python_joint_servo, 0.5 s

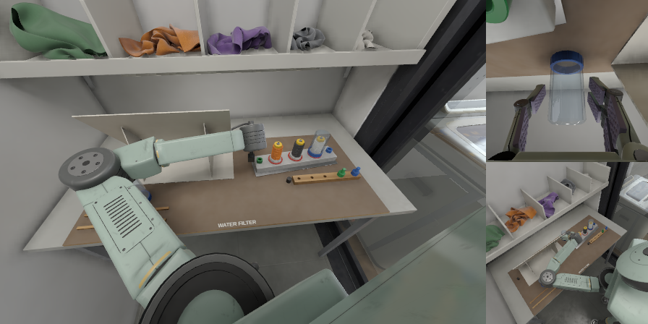R joints -32 96 88 128 134 75 101, 715 -285 870, 71 -33 -63, 43 90 1, 69. Torso joints 578. Base. Head -24 47. Camera 229 -33 1307, 62 -28 -73, -41 -91 0
arm.servo_j([-0.552, 1.669, 1.534, 2.242, 2.345, 1.303, 1.757])
arm.gripper.move(0.069)
torso.move(0.578)
base.move(0.000, 0.000, 0.000)
head.move(-0.421, 0.821)

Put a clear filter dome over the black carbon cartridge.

arm.servo_j([-0.542, 1.668, 1.538, 2.221, 2.356, 1.292, 1.761])
arm.gripper.move(0.047)
